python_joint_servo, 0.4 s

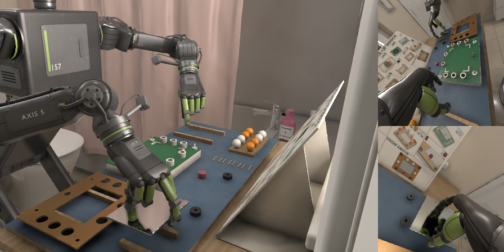R joints 52 42 -46 94 38 -77 40, 589 -253 75, 2 0 -100, 100 -6 2, 93, tips 15 -7 124, 23 102 126, 6 101 125, -10 42 57, -22 41 52. L joints 66 61 -70 122 75 -59 7, 424 158 104, 1 0 -100, -62 79 0, 33, tips 15 -14 124, 16 -79 125, 7 -43 74, -10 -40 66, -21 -40 59. Torso joints 360. Base. Camera 894 -661 423, -46 82 -34, 87 50 3
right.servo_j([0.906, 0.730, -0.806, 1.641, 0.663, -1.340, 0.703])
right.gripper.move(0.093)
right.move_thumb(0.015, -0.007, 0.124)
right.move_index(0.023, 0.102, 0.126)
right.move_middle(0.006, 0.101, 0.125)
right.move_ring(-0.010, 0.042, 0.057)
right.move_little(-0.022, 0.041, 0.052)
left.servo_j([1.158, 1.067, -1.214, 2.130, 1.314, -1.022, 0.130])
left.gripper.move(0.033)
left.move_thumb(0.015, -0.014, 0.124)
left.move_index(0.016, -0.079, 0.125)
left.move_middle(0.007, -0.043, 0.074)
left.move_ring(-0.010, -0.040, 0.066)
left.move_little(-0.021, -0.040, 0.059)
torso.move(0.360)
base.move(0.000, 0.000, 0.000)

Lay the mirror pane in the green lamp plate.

right.servo_j([0.890, 0.652, -0.842, 1.851, 0.572, -1.534, 0.892])
right.gripper.move(0.079)
right.move_thumb(0.015, 0.003, 0.126)
right.move_index(0.023, 0.097, 0.127)
right.move_middle(0.006, 0.097, 0.126)
right.move_ring(-0.011, 0.042, 0.057)
right.move_little(-0.022, 0.042, 0.051)
left.gripper.move(0.032)
left.move_thumb(0.015, -0.013, 0.124)
left.move_index(0.015, -0.080, 0.125)
base.move(0.000, 0.000, 0.001)
